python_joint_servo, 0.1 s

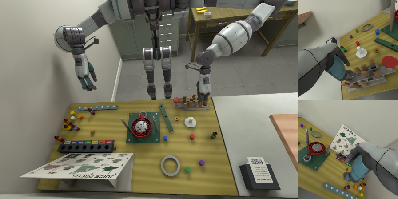R joints 39 68 -17 130 60 -89 43, 540 -351 348, 1 0 -100, 100 0 1, 41, tips 21 27 153, 34 89 154, 9 88 155. L joints 103 68 -124 130 32 -62 90, 531 286 127, 1 0 -100, -99 -13 -1, 7, tips 21 -38 153, 23 -78 155, 9 -54 92. Torso joints 570. Base. Camera 1045 54 899, -55 -12 -82, -2 99 -13
right.servo_j([0.686, 1.187, -0.292, 2.274, 1.041, -1.550, 0.753])
right.gripper.move(0.041)
right.move_thumb(0.021, 0.027, 0.153)
right.move_index(0.034, 0.089, 0.154)
right.move_middle(0.009, 0.088, 0.155)
left.servo_j([1.796, 1.189, -2.156, 2.277, 0.560, -1.077, 1.578])
left.gripper.move(0.007)
left.move_thumb(0.021, -0.038, 0.153)
left.move_index(0.023, -0.078, 0.155)
left.move_middle(0.009, -0.054, 0.092)
torso.move(0.570)
base.move(0.000, 0.000, 0.000)

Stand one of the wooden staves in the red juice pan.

right.servo_j([0.686, 1.186, -0.294, 2.273, 1.041, -1.551, 0.752])
right.move_thumb(0.021, 0.028, 0.153)
right.move_index(0.033, 0.089, 0.155)
right.move_middle(0.009, 0.089, 0.155)
left.servo_j([1.794, 1.220, -2.152, 2.261, 0.577, -1.065, 1.557])
left.move_thumb(0.021, -0.039, 0.153)
left.move_middle(0.009, -0.054, 0.093)
